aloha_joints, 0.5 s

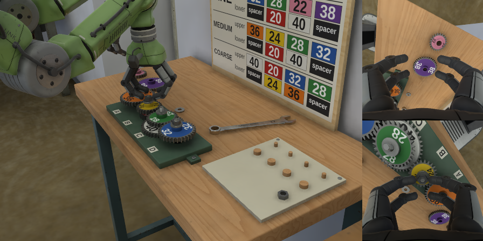R joints -27 -6 32 84 125 142 14, 429 -23 62, 0 0 -100, -74 68 0, 21, tips 19 -19 131, 18 19 131, -18 18 131, -18 -18 130. L joints 6 -11 51 73 120 147 -44, 479 240 105, 0 0 -100, 93 36 0, 55, tips 18 35 135, 18 -36 135, -18 -35 135, -18 35 135. Torso joints 809. Base. Camera 92 -864 466, 39 79 -47, 88 -47 -7
[0.105, -0.193, 0.888, 1.269, 2.102, 2.569, -0.771, 0.44, 0.018, 0.035, 0.135, 0.018, -0.036, 0.135, -0.018, -0.035, 0.135, -0.018, 0.035, 0.135, -0.466, -0.104, 0.560, 1.463, 2.173, 2.478, 0.240, 0.17, 0.019, -0.019, 0.131, 0.018, 0.019, 0.131, -0.018, 0.018, 0.131, -0.018, -0.018, 0.130, 0.809, 0.000, 0.000, 0.000]

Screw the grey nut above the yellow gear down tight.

[0.105, -0.193, 0.887, 1.269, 2.102, 2.569, -0.771, 0.44, 0.018, 0.035, 0.135, 0.018, -0.036, 0.136, -0.018, -0.035, 0.135, -0.018, 0.035, 0.135, -0.499, -0.259, 0.766, 1.378, 2.217, 2.414, -0.900, 0.17, 0.019, -0.019, 0.131, 0.018, 0.018, 0.131, -0.018, 0.018, 0.131, -0.018, -0.018, 0.131, 0.809, 0.000, 0.000, 0.000]
